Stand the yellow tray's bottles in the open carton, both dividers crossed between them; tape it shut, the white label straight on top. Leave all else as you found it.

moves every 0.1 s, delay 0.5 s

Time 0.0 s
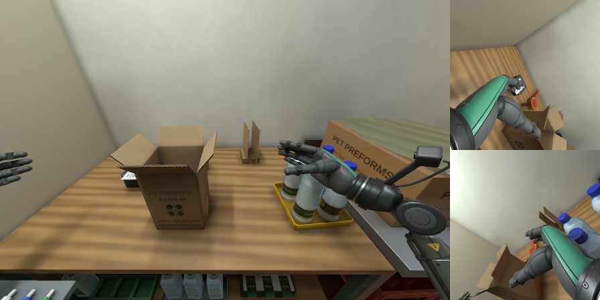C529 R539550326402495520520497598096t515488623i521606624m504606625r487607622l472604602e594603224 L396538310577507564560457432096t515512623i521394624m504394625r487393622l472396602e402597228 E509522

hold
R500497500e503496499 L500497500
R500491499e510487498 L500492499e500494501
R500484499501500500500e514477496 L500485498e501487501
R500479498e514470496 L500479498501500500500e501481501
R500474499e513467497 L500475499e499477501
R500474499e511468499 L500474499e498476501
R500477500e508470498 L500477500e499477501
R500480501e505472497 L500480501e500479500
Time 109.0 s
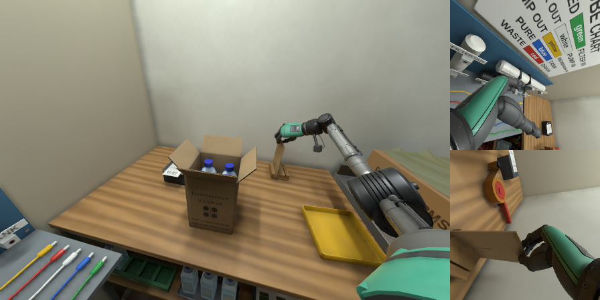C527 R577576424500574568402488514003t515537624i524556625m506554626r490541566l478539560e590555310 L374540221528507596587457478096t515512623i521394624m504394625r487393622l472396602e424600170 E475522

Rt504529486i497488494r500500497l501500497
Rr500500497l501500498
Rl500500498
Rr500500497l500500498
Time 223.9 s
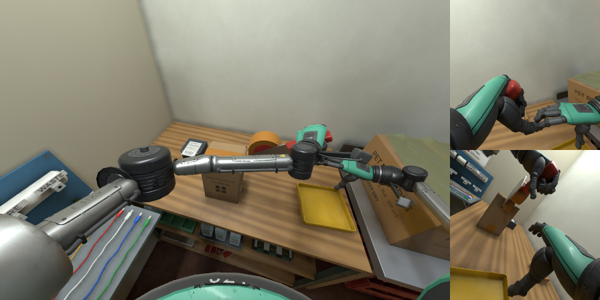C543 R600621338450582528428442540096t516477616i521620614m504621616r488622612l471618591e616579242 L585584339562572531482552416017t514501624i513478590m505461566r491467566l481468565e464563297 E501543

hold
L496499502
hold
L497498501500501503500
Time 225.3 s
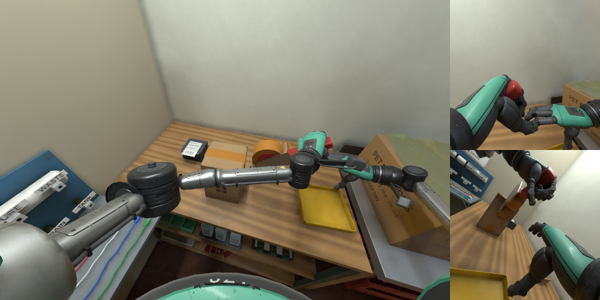C543 R600620338450582528428443540096t516477616i521620614m504621616r488622612l471618591e617579242 L590585337573562529490551414017t514501623i513478590m505461566r491467564l480468563e467570293 E501543

L506487498499500497500e505491502
Le502495501
hold
L498499500
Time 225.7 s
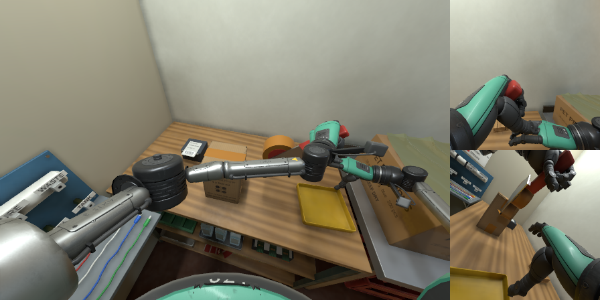C543 R600621338450582528428443540096t516477616i521620614m504621616r488622612l471618591e616579242 L596575337579555526495549413017t514501623i513478590m506461566r491467564l480468563e471564294 E501543

L494496499498500501500e495495504
L481487495493499497500e480489511
L468480491488499494500e468495512
L461477489485499492500e463504508
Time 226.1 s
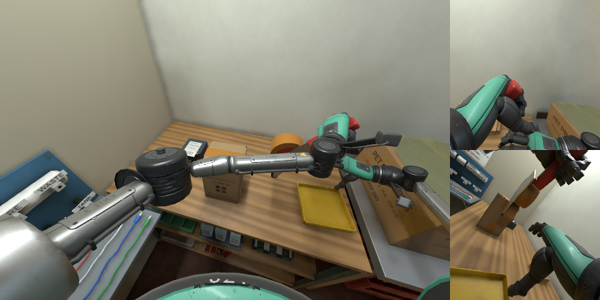C543 R600620338450582528428443540096t516477616i521620614m504621616r488622612l471618591e616579242 L600568336584547525500547412017t514501623i513478590m506461565r491467564l480468563e474561295 E501543

L461476488484499491500e464507505
L462475488485499491500e466505503
L464476489485499491500e468505501
L465475490485499491500e469503500
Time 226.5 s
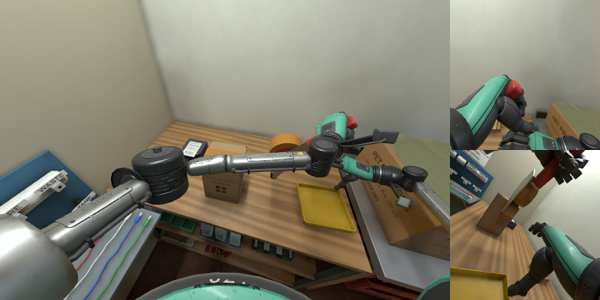C543 R600621338450582528428443540096t516477616i521620614m504621616r488622612l471618591e616579242 L598567336585547524500545411017t514501623i513478590m506461565r491467564l480468563e470560296 E501543

L465475490485499490500e471503499
L465473491485499490500e472501499
L466472492484500490500e474499499
L469470495484501491500e478498499
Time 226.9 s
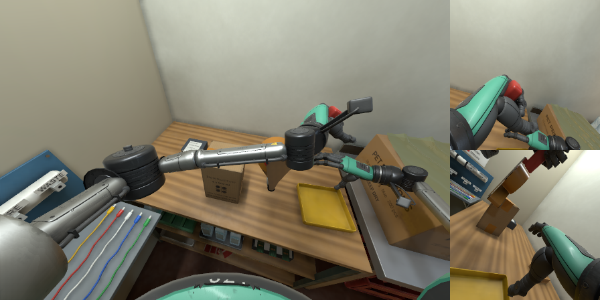C543 R600620338450582528428443540096t516477616i521620614m504621616r488622612l471618591e617579242 L581556331592536516508522403017t513501623i513478590m506461565r491467564l480467563e456563298 E501543

L473467498484502491500e481496500
L478464503484503492500e485490503
L482462508484505493500m500498498e489485505
L486463515484506493500e492483506
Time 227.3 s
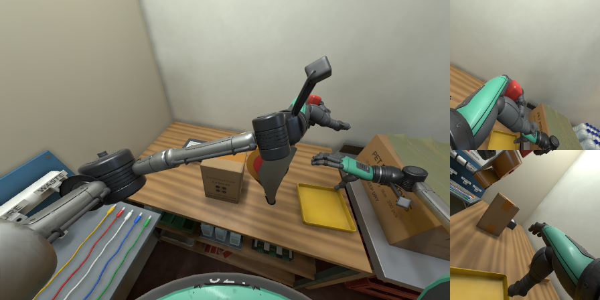C543 R600621338450582528428443540096t516477616i521620614m504621616r488622612l471618591e616579242 L566545327597523511511499401017t513501623i513478590m506461565r491467564l480467563e443566298 E501543

L488466521484507493500e494485505
L485473527484507492500m499498496e493492502
R494497502498499500500 L479480530485505490500e489500498
R478488510492495502500 L473489530486503488500m500499495e486507494
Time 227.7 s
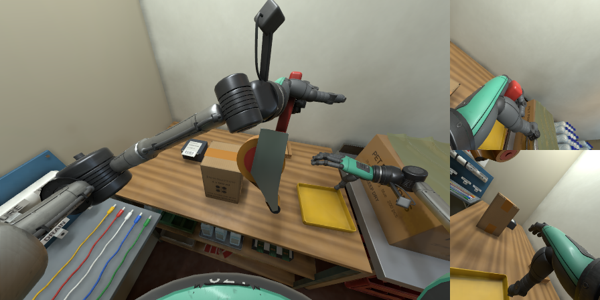C543 R600620338450582528428443540096t516477616i521620614m504621616r488622612l471618591e617579242 L555531326599510505507475403017t513501623i513478590m506461565r491467564l480467562e436564297 E501543

R463478517486493503500 L468495529487502487500e484513491
R456473520484493504500 L465500528488501487500e484517488
R456473518484494505500 L464504526488500486500e484520486
R457471515484497506500 L464505524489500485500e486520485
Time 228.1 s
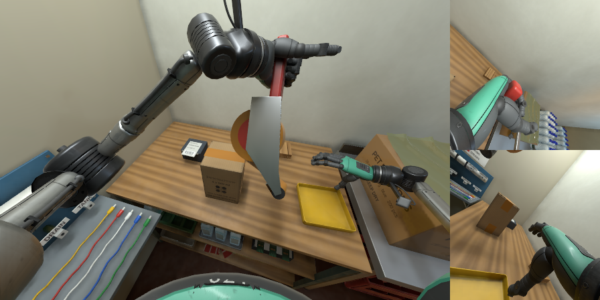C543 R600620338450582528428443540096t516477616i521620614m504621616r488622612l471618591e616579242 L549517334600498494494455411017t513501623i513478590m505461566r491467564l480467562e433559299 E501543

R457471512485500507500 L465507522489500485500e488521484
R458470508487502509500 L466508520490500485500e490520484
R458470505489504511500 L467509518490500485500e493520484
R458470502491506513500 L467511517490500484500e497521483
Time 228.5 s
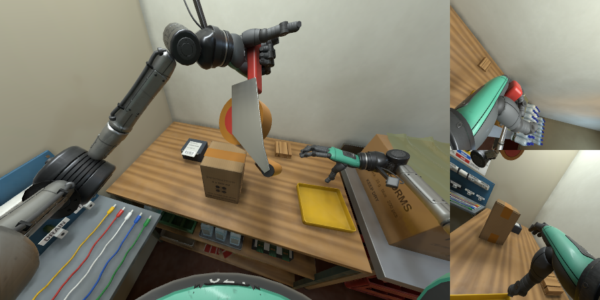C543 R587613343445583510427447543096t516477616i521620614m504621616r488622612l471618591e615577251 L536514347597477493480442421017t513501623i513478590m505461565r491467563l480467562e428564295 E501543

R457471499493506514500 L468511516490500484500e501521483
R457473496496505515500 L470512514490501484500e505521484
R456476493499504517500 L472513512491502484500e508521485
R455478490501502518500 L474515510491502483500e510520485
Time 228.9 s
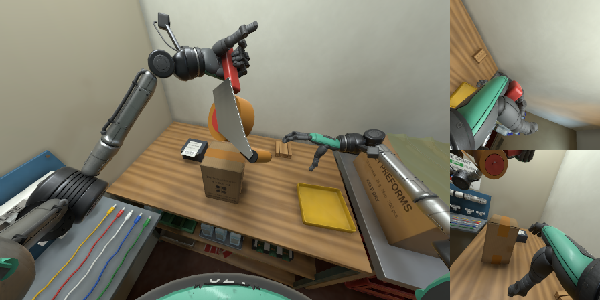C543 R569601348437577491431451553096t516477616i521620614m504621616r488622612l471618591e611577260 L520516357589454498466438429017t513501623i513478590m505461565r491467563l480467562e423573288 E501543

R455479488503501518500 L476515509491502483500e512519485
R456478487506500518500 L478515508491503483500e514517486
R457478484507500517500 L479516506491504484500e515516486
R458476482508499517500 L480517504491504484500e513514486
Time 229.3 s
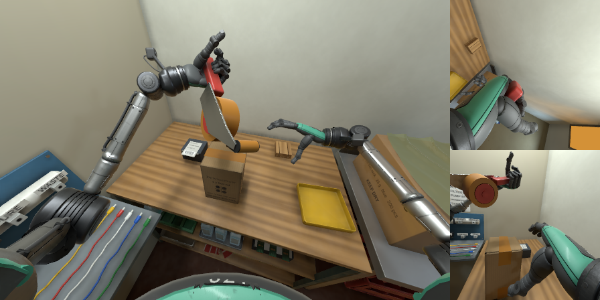C543 R550588348423563488446445564096t516477616i521620614m504621616r488622612l471618591e609581258 L506520364575434505451439437017t513501623i513478590m505461565r491467563l480467562e424582282 E501543

R458476480509498517500 L481517503491505483500e508511487
R459475480509498516500 L482518502491505483500e504509488
R460474479509498516500 L482518501491505483500e504509488
R460473478510497515500 L483518500491506483500e507509488
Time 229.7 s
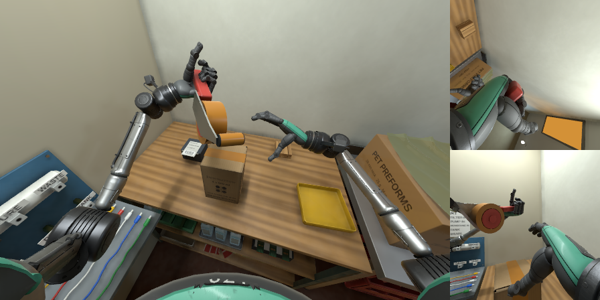C543 R530578343409541492463431562096t516477616i521620614m504621616r488622612l471618591e602590254 L494526369557419511435447446017t513501623i513478590m505461565r491467563l480467562e430590276 E501543

R465476481509497513500 L486515500492505486500e509507490
R480486489505498508500 L493508500495503492500e506504494
R495495496502499503500 Le501501497
L501499500497500498500e498501499
